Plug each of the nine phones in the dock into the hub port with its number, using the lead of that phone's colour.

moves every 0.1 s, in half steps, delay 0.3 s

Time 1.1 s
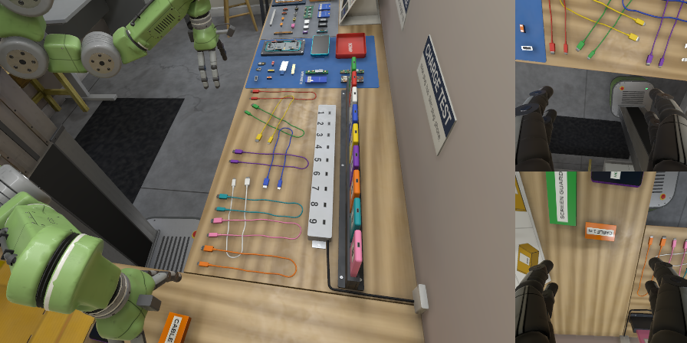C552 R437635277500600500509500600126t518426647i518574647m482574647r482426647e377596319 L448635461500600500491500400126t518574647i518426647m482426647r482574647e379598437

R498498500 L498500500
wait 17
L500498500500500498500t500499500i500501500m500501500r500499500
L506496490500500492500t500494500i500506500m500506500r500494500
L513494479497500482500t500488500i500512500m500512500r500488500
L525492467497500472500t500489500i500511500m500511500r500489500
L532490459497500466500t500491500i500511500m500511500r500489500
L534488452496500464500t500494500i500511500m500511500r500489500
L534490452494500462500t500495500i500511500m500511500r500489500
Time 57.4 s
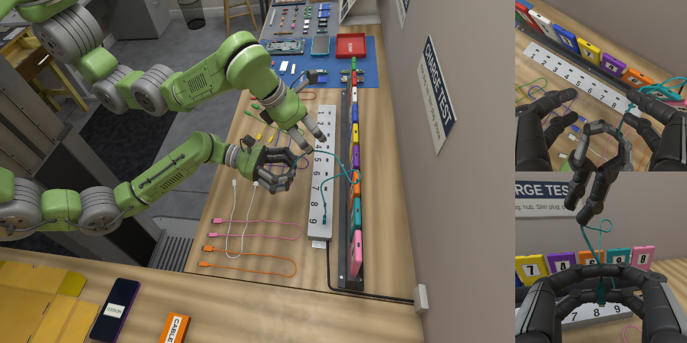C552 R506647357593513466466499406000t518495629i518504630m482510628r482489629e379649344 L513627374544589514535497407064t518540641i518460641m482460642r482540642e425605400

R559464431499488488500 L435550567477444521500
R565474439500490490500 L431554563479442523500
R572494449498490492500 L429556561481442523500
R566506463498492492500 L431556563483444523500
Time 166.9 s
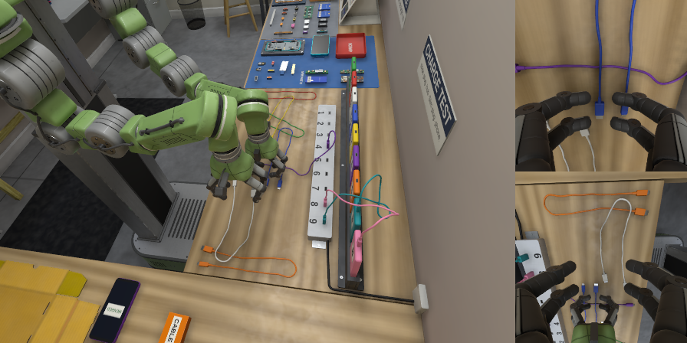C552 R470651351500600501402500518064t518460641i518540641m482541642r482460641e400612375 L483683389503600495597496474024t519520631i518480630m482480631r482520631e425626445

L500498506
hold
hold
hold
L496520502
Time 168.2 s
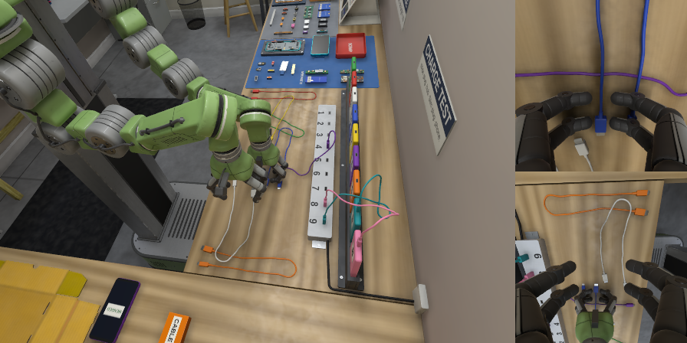C552 R470651351500600501402500519064t518460641i518540641m482541642r482460641e400612375 L483691390502600495597497475019t519518631i518482630m482482631r482518631e425629445

Lt500497500i500504501m500500499r500500499
Lt500496500i500504501r500500499
Lt500496500i500504501
Li500504501
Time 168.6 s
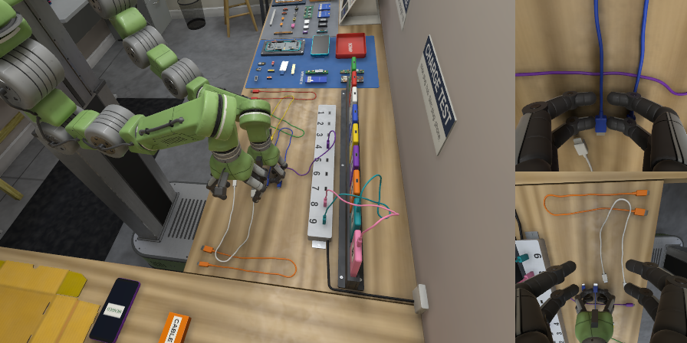C552 R470651351500600501402500519064t518460641i518540641m482541642r482460641e400612375 L484691390503600494597496475010t519514630i518487630m482486631r482515631e425629445

Lt500497500i500504501
Lt500497500i500504501
Li500504501
Lt500496500i500504501
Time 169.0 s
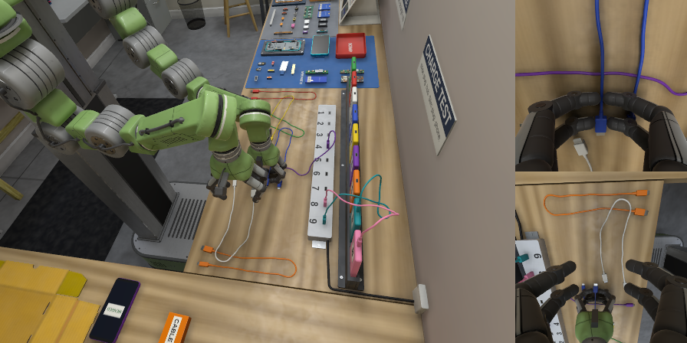C552 R470651351500600501402500519064t518460641i518540641m482541642r482460641e400612375 L484691390503600495597496475001t519509630i518492630m482485630r482516631e425629445

Lt500497498i500505497m500506497r500494497
Lt500488491i500518487m500519488r500480488
Lt500481484i500528475m500529478r500471478
Lt500479482i500530472m500531474r500469475
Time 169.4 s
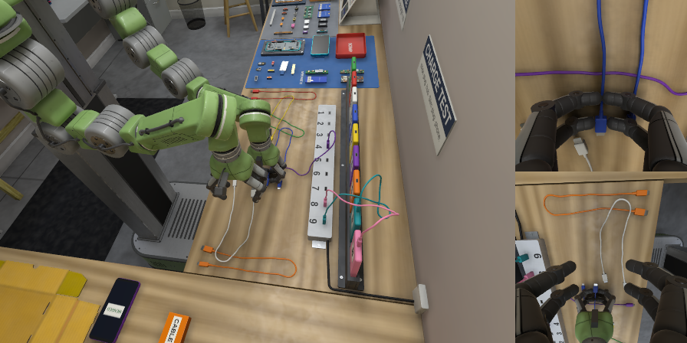C552 R470651351500600501402500519064t518460641i518540641m482541642r482460641e400612375 L484691390503600495597496475000t519508631i518493630m482485630r482516631e425629445

Lt499481484i500528474m500532474
Lt499482485
Lt500482486i500528475
hold
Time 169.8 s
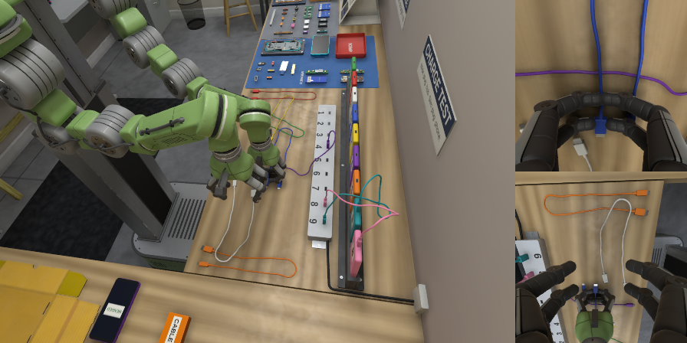C552 R470651351500600501402500519064t518460641i518540641m482541642r482460641e400612375 L484691390503600494597496475000t519504628i518496628m482486629r482514629e425629445

L496502504
L496482504i500529474
L500456506502504498500
L509434512501514486500
L517430521503526474500
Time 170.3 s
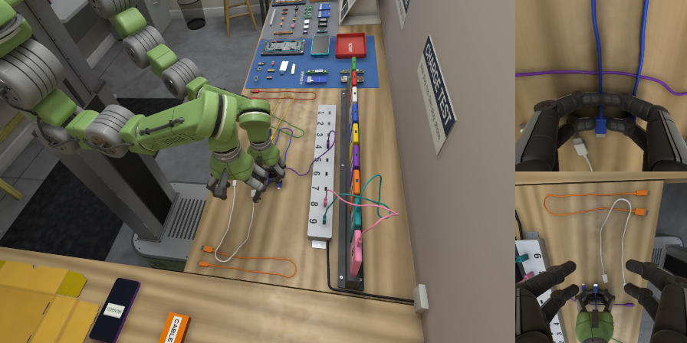C552 R470651351500600501402500519064t518460641i518540641m482541642r482460641e400612375 L483691390503600494597496475000t519504628i518495629m482487629r482514629e425629446

L523442527505536468500
L525460529506542464500
L527472529510546460500
L529472529514548459500
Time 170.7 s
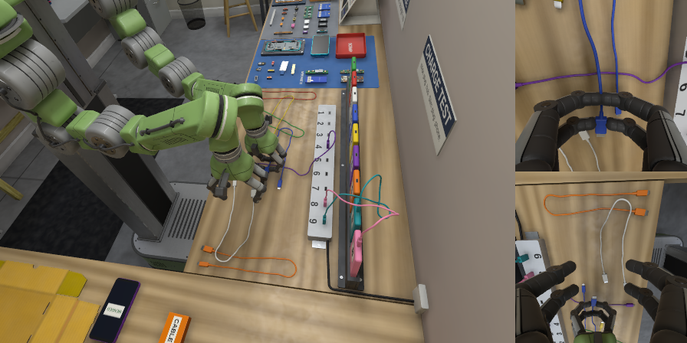C552 R470651351500600501402500519064t518460641i518540641m482541642r482460641e400612375 L487678393515599494591484462000t519504628i518495629m482487630r482514629e422628448

L529472531518550459500
L529472531520548459500
L529472531522546459500
L529472531524544457500
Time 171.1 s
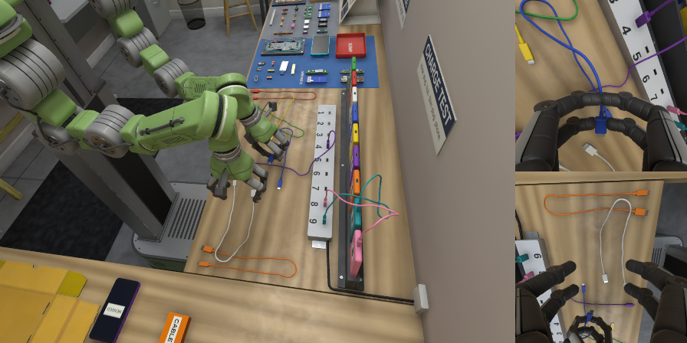C552 R470651351500600501402500519064t518460641i518540641m482541642r482460641e400612375 L494672398540591493565466432000t519504628i518495629m482487630r482514629e415633454

L529474531526542457500
L529476531528540457500
L531478533530538457500
L531482533530534455500
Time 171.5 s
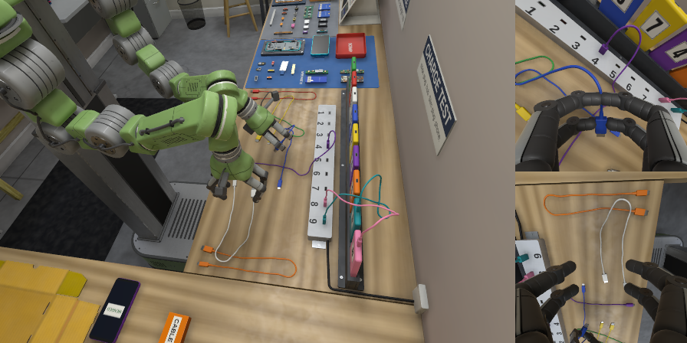C552 R470651351500600501402500519064t518460641i518540641m482541642r482460641e400612375 L501666405563577490527466410000t519504628i518495629m482487630r482514629e408638461

L536486534528528455500
L538492536524522455500t499482485r500468474
L540496538516514457500
L542502540510508458500
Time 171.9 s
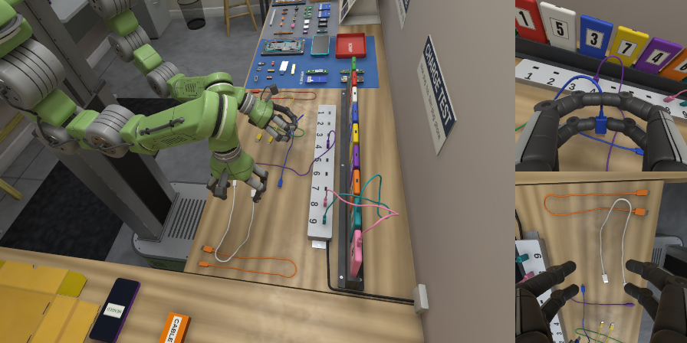C552 R470651351500600501402500519064t518460641i518540641m482541642r482460641e400612375 L507661410579560486497482402000t519505628i518495629m482487630r482514629e401643468

L550508540502504458500
L558516536494502460500
L569528523492500464500
L576540509493500470500
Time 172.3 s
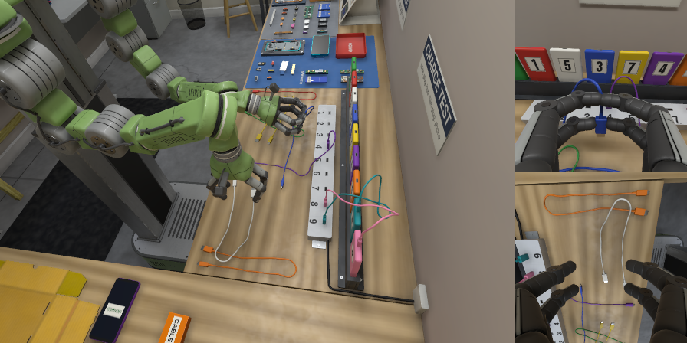C552 R470651351500600501402500519064t518460641i518540641m482541642r482460641e400612375 L516660418592535483482499402000t518505628i518495629m482487630r482514629e397648474

L568538497495502480500
L548528494497502488500t501482485
L524514497
hold
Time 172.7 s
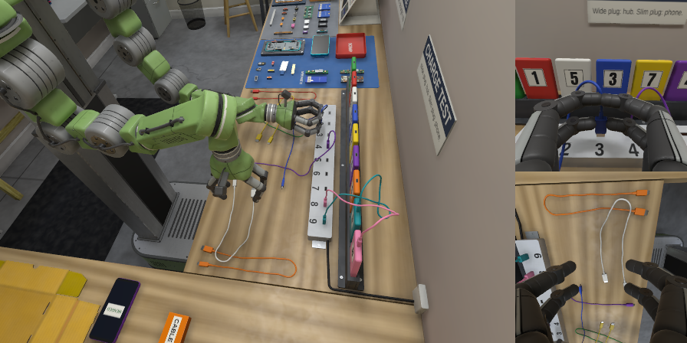C552 R470651351500600501402500519064t518460641i518540641m482541642r482460641e400612375 L531665423598510482482501402000t518505628i518495629m482487630r482514629e403653473

L498498502
hold
hold
hold
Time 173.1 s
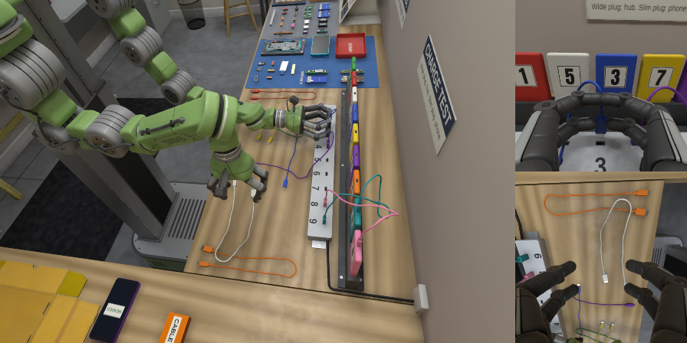C552 R470651351500600501402500519064t518460641i518540641m482541642r482460641e400612375 L538669422598505481481501402000t519505628i518495629m482487630r482514629e408654470

hold
hold
L496506502
L496516502
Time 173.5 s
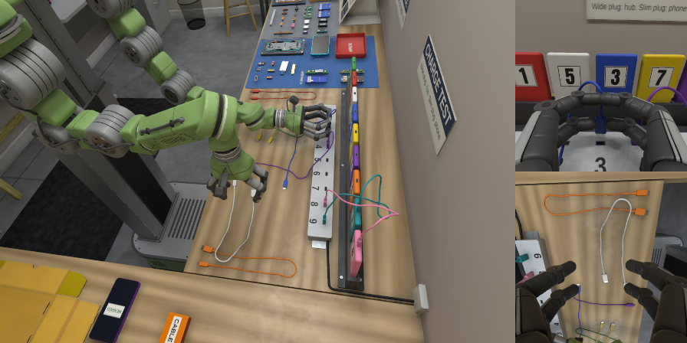C552 R470651351500600501402500519064t518460641i518540641m482541642r482460641e400612375 L538669422598505481481501402000t519505628i518495629m482487630r482514629e409654470

L498518500
L500514500
L498512502
L498512502
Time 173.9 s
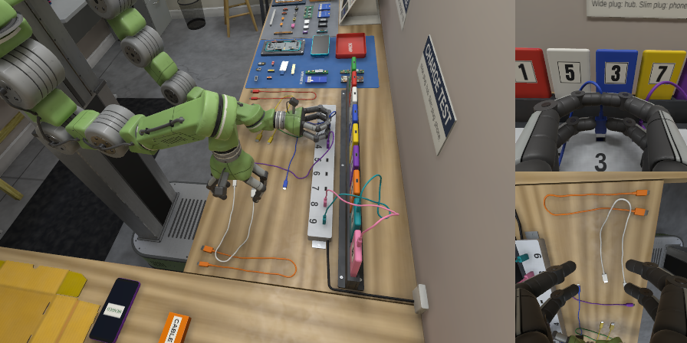C552 R470651351500600501402500519064t518460641i518540641m482541642r482460641e400612375 L537671422598505481481501402000t519505628i518495629m482487630r482514629e409654470

L496518502
L496522502
L496526502500500502500
L496526502
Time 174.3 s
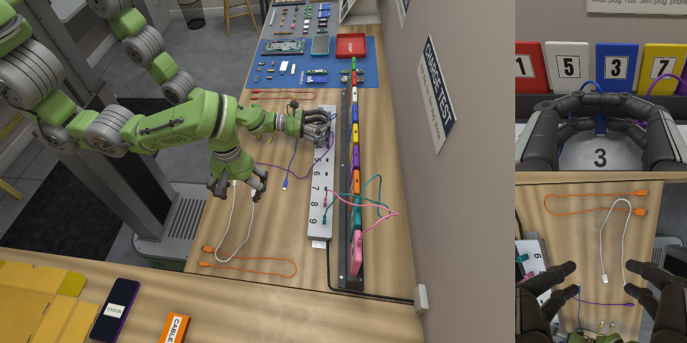C552 R470651351500600501402500519064t518460641i518540641m482541642r482460641e400612375 L538673422598505481481501402000t519505628i518495629m482487630r482514629e409655470

L494524502
hold
hold
hold
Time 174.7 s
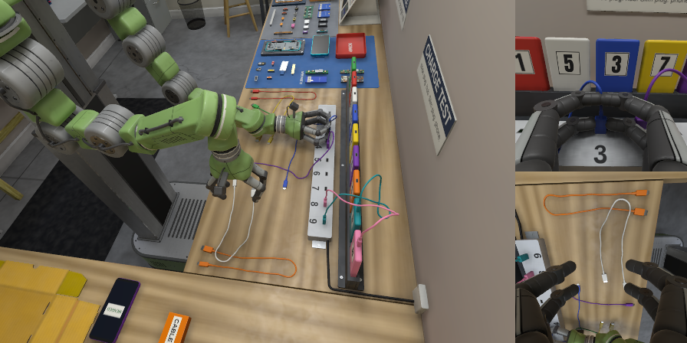C552 R470651351500600501402500519064t518460641i518540641m482541642r482460641e400612375 L538675422598504481481500402000t519504628i518495629m482487630r482514629e410655470

R503510516500496500500t500502498i500497496m500497496r500503496 L494516502m500532474r500468475
R506520536502492500500t500506493i500491489m500491489r500509489 L494506502t500489491i500521483m500525483r500476483
R506528556504488500500t500512490i500488490m500488490r500512490 L494502502t500504499i500501496m500508495r500492495
R505532568504484500500i500489494m500489493r500511494 L494498502t500507502i500494501m500502500r500497500
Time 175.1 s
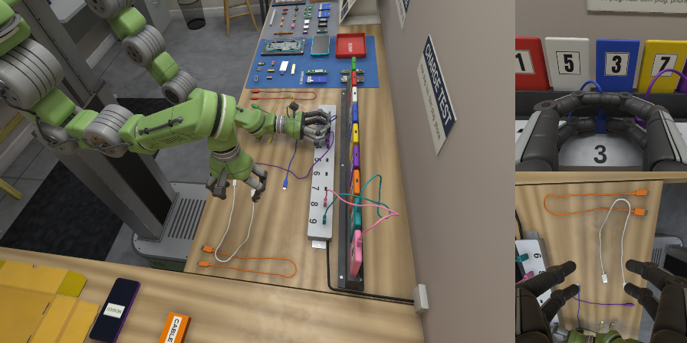C552 R470651351501600501402500518064t518460641i518540641m482540641r482460641e401612375 L537675422598504481481500402000t519504628i518495629m482487630r482514629e410655469

R503534572504482500500t500506496i500490498m500490498r500510498 L494496502t500513503i500485502m500495501r500505501
R501534568506482500500t500503499i500495500m500495500r500505500 L494494502t500519504i500479502m500488501r500512501
R500528556506486498500t500503500i500495500m500495500r500505500 L482490505t500518501i500480501m500481499r500519500
R502520540504490498500t500506500 L468488507t500515502i500482504m500481503r500519503
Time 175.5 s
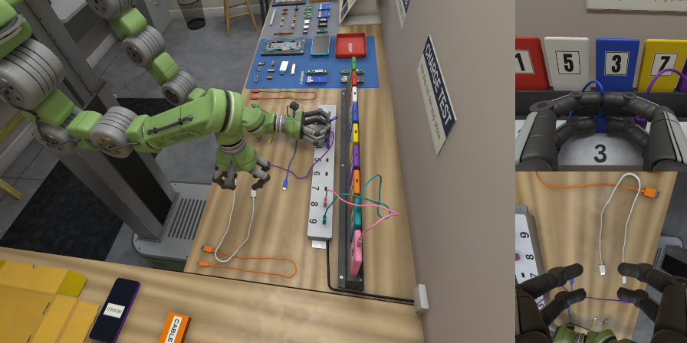C552 R471657361500600503401500510041t518471632i518528631m482528631r482472631e399617378 L537675422598505481481501402000t519509628i518493629m482486630r482514630e409655470

R501508522t500504499i500498499m500498499r500502499 L454486510500500502500t500512507i500484510m500484510r500516510
Rt500505499i500496498m500495498r500504498 L450480512500498504500t500510510i500489510
Rt500502500i500499500m500499500r500501500 L450468512503498512500m500496506r500504506
Rt500501500i500497500m500498500r500503500 L452458510505500520500i500499502
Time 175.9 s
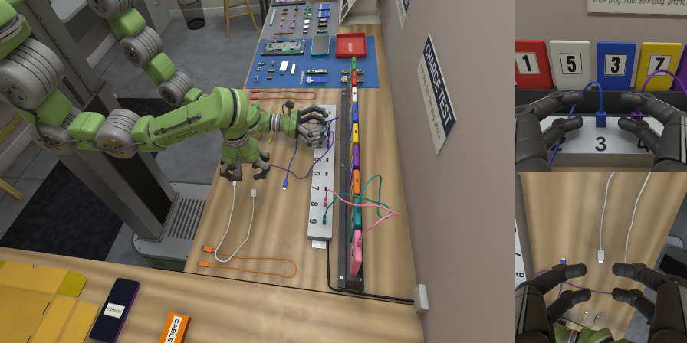C552 R472663374500600506400500499028t518477631i518521631m482521631r482479631e398621382 L533673423598506481481501402048t519532633i518468633m482466633r482533633e406656472

Ri500501501m500501501r500499501 L452450510505500526500
L454446510507500532500e478476511
Rt500500501 L454444508508500536500
R498500500 L456448510506500538500
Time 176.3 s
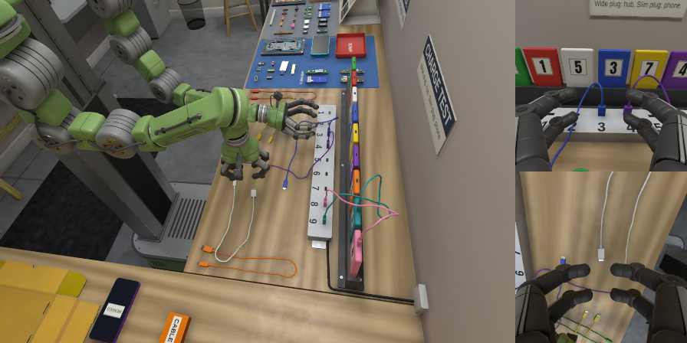C552 R472663374500600506400500499024t518480630i518519630m482519630r482481630e398621382 L524668425597515482482500402064t519540642i518460641m482460641r482540641e396655476

L461458516502496538500
L465464520496490540500
L469474523488482541500
L473482529480474541500t500500499i500501499m500501499r500499499
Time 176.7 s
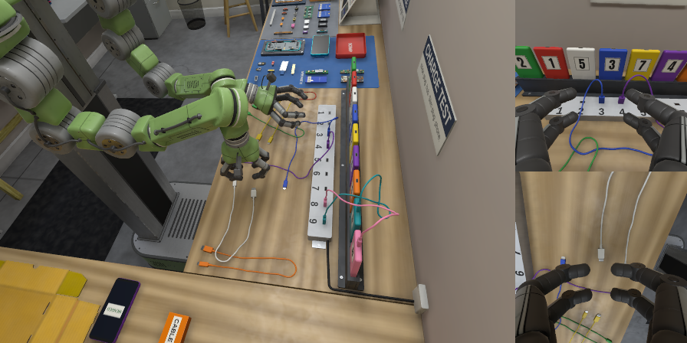C552 R472663374500600506400501499024t518480631i518520630m482520630r482480630e398621382 L513657428589542483482499402064t519540642i518460641m482460641r482540641e393649478

L477490531474466541500t500496494i500506492m500507492r500493492
L479492533470458541500t500488489i500512490m500512490r500488490
L479494533470454541500i500511492m500511492r500489492
L479494533472452541500t500493495i500503496m500503496r500497496
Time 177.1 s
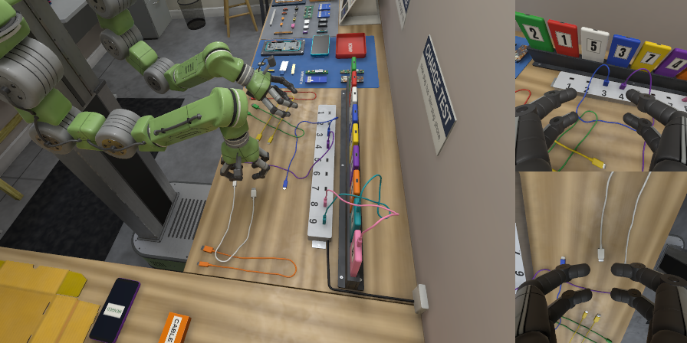C552 R472663374501600506400501499024t518480631i518520630m482520630r482480630e398621382 L506653433576564488497485401063t519540641i518461641m482461640r482539640e396644476

L479494535474448541500i500502499m500502499r500498499
L481494533476448541500t500499501i500502499
L481496533480446539500t500501505i500513495m500512496r500488496
L479494533484446539500t500507503i500502500m500502500r500498500
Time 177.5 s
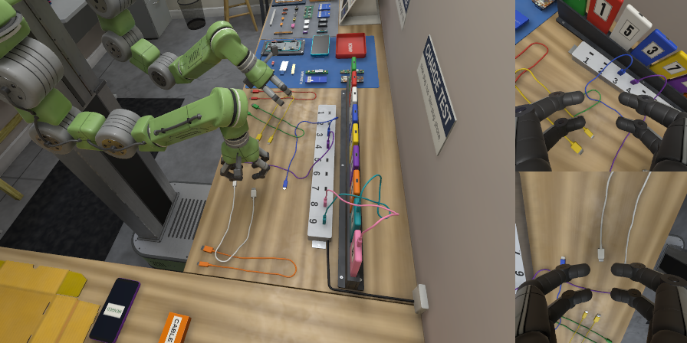C552 R472664374501600506400501499024t518480631i518520630m482520630r482480630e398622382 L501652439557582493535468412040t519528631i518471631m482472631r482528631e403638474

L477494533486444539500t500498498
L479494531488444537500
L479496531492448536500
L479496529495454534500i500499500
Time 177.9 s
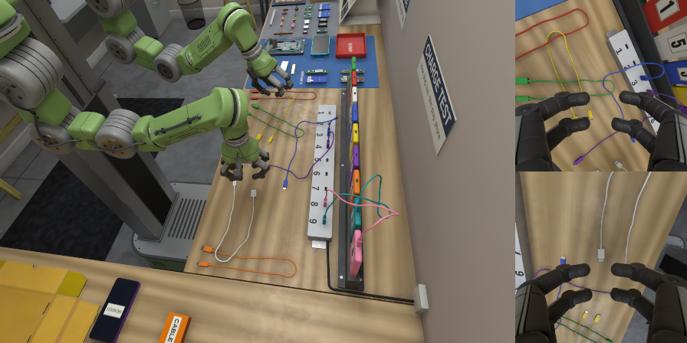C552 R472664374501600506400501499024t518480631i518520630m482520630r482480630e398622382 L496652446534594498574472438038t519531634i518477629m482477630r482523630e411631472

L481498525499462530500
L485498521501472522500
L491498512501484514500
Re502502500 Le504480502
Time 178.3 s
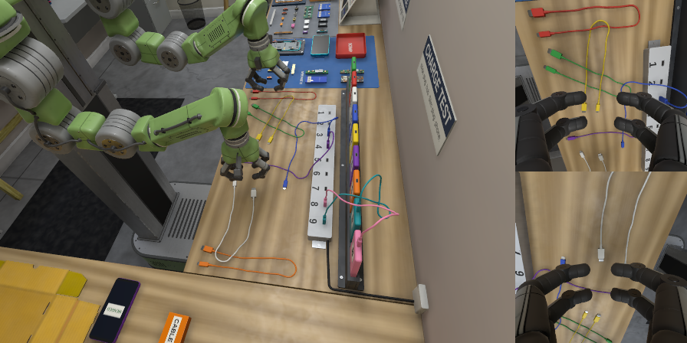C552 R472664374501600506400501499024t518480631i518520630m482520630r482480630e398622382 L491651452509600500595491471036t519526631i518474631m482474631r482525631e418622473

hold
R498498500
hold
hold
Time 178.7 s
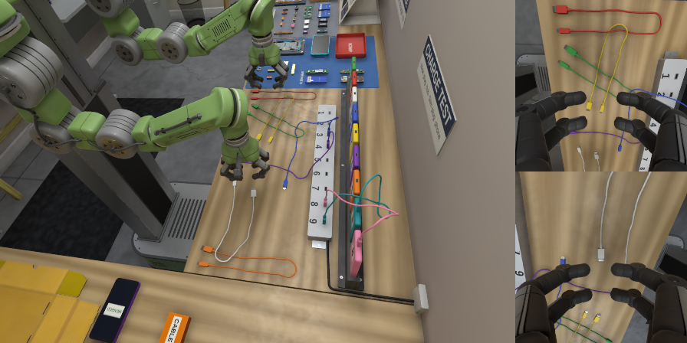C552 R472664374500600506400500499024t518480631i518520630m482520630r482480630e398622382 L490651454500600501598500481036t519526631i518474631m482474631r482526631e420615474

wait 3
R498520498
R500544496
R500566494 L498500498
R502574492
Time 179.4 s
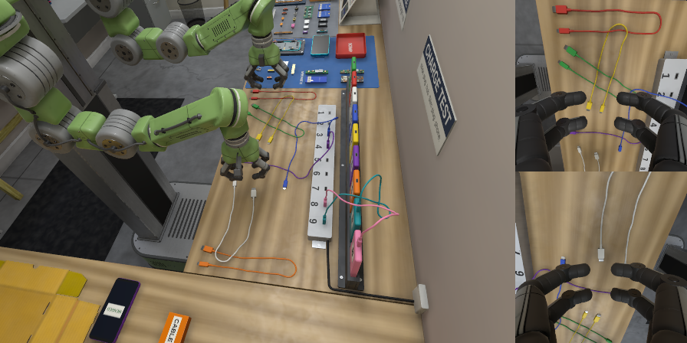C552 R472663374500600506400501499024t518480631i518520630m482520630r482480630e398622382 L490651454500600501598500481036t519526631i518474631m482474631r482526631e419615474

R500568494 L498498500
R500548496
R498524498
hold
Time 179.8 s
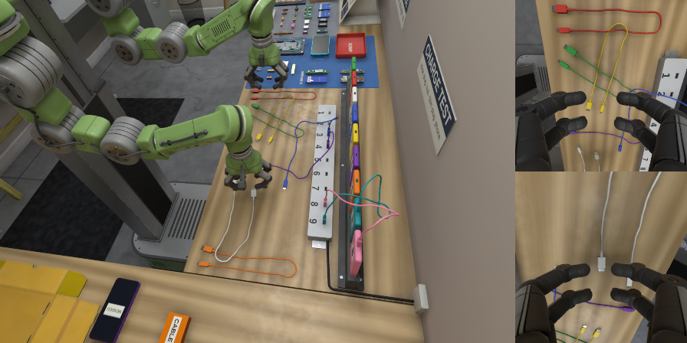C552 R472676373500600506400500499024t518480631i518520630m482520630r482480630e397629382 L490651454500600501598500481036t519526631i518474631m482474631r482526631e419615474

hold
hold
R498516490492502500500
R495536480486504501500
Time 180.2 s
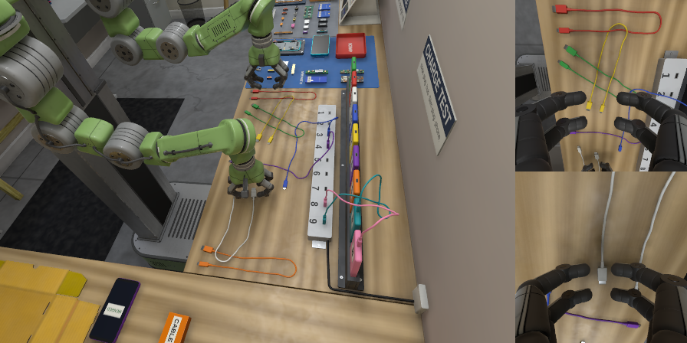C552 R472683372500600506400500499024t518480631i518520630m482520630r482480630e397632382 L490651454500600501598500481036t519526631i518474631m482474631r482526631e419615474

R493542482488502501500
R496534492492500500500t500504499i500498500m500498500r500502500
R498522498t500506499i500495500m500495500r500505500
R498510500t500505500
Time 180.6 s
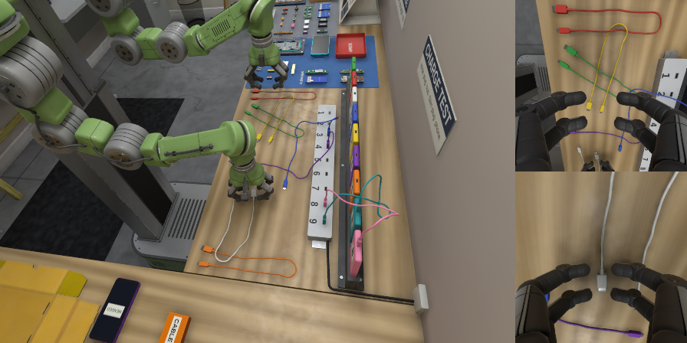C552 R472687370500600501400500501024t518480631i518520630m482520630r482480630e396634382 L490651454500600501598500481036t519526631i518474631m482474631r482526631e419615474

Rt500503500i500495500m500496500r500504500
Rt500502501i500495501m500496501r500504501
Rt500503500i500495500m500496501r500504501
Rt500503500i500495500m500501501r500499501
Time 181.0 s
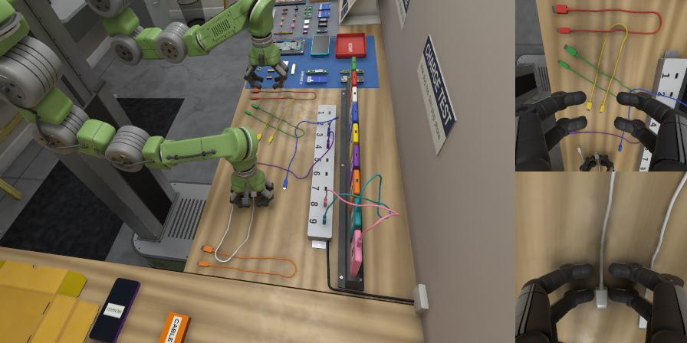C552 R472691369500600498400500501016t518485630i518516630m482516630r482484630e396636382 L490651454500600501598500481036t519526631i518474631m482474631r482526631e419615474

Rt500504500i500495500r500499500
Rt500504500i500495500
Rt500504500i500495500
Rt500504500i500495500
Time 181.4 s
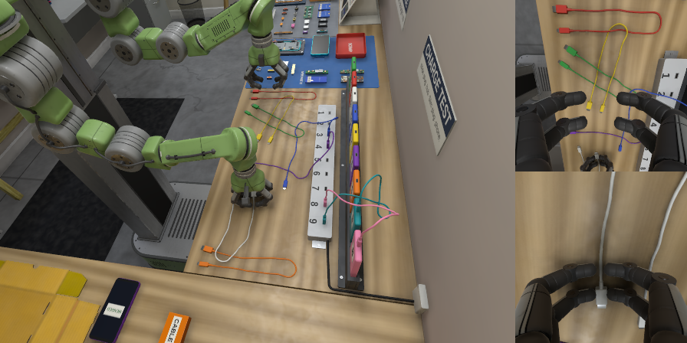C552 R472691369500600498400500501007t518488631i518511631m482514631r482485631e396636382 L489651454500600501598500481036t519526631i518474631m482474631r482526631e420615474

Rt500504500i500495500
Rt500504499i500494499
Rt500504497i500492495m500493497r500507497
Rt500513489i500479484m500479487r500521487
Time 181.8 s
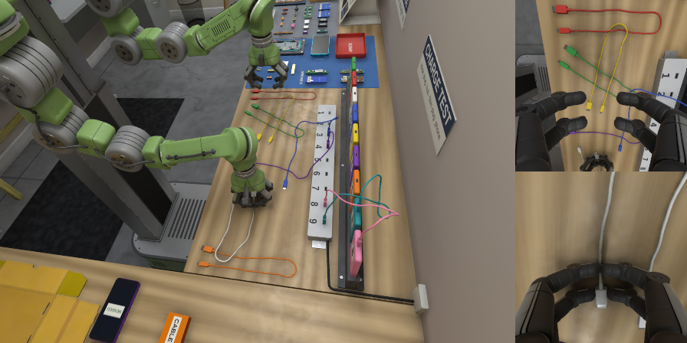C552 R472691369500600498400500501000t518492631i518506631m482515630r482484630e396636382 L490651454500600501598500481036t519526631i518474631m482474631r482526631e420615474

Rt500521482i500470471m500470476r500530477
Rt500523480i500468468m500469474r500531474
Rt500522481i500468469
hold
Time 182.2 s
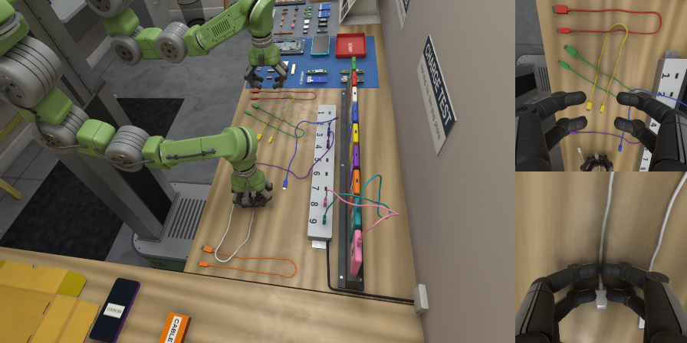C552 R472691368500600497400500501000t519492631i518506631m482513630r482486630e396636382 L489651454500600501598500481036t519526631i518474631m482474631r482526631e420615474

hold
Rr500532474
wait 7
R498478500
R500452502500496498500
R510432510495486486500
R521430517491476476500
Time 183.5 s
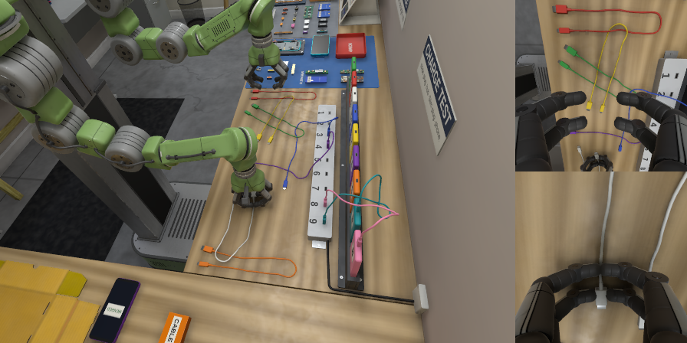C552 R472692368500600498400500501000t519493630i518506631m482513630r482486630e396636382 L490651454500600501598500481036t519526631i518474631m482474631r482526631e420615474

R527444523487466471500
R531462525483460469500
R533472527481456469500
R535472525479452469500
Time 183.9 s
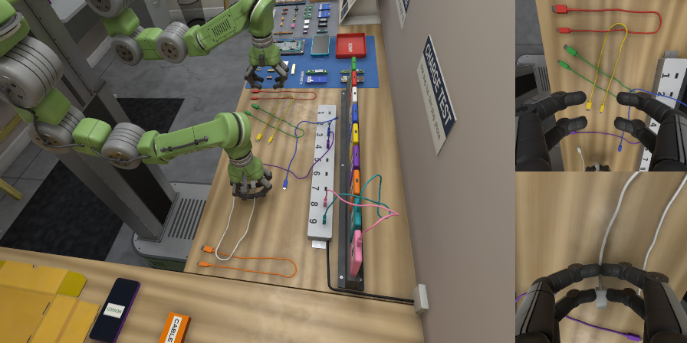C552 R474680370509599495401509491000t519493630i518506631m482513630r482486630e393633383 L490651454500600501598500481036t519526631i518474631m482474631r482526631e419615474

R535472525475452469500
R533472525471454469500
R533472525469456469500
R531474525469458469500
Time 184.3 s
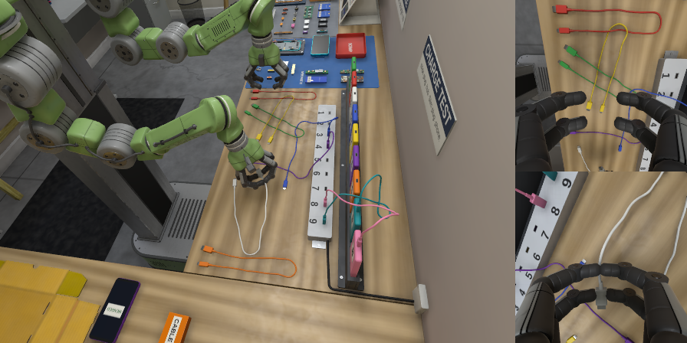C552 R482672375534593489413527458000t519493630i518506631m482513630r482486630e387637386 L490651454500600501598500481036t519526631i518474631m482474631r482526631e420615474

R533472525467458469500
R535474525463460470500
R537478524461464468500
R537482526461468468500
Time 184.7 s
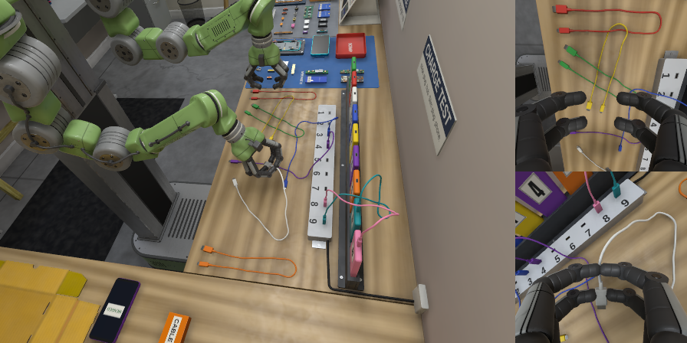C552 R491666380558580485439530427000t519493630i518506631m482513630r482486630e381640388 L490651454500600501598500481036t519526631i518474631m482474631r482526631e419615474

R539486526463472468500
R543488528465478468500
R547496530470486465500
R551502532476492463500
